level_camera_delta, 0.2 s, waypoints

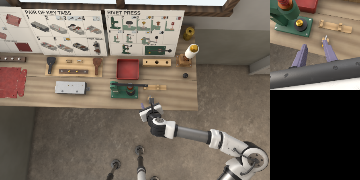R 58 933 96, -17 82 54, 92 -6 38, 40. Camera 1066, -1 98 18, 100 1 0

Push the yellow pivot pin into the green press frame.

R524564480518543510500
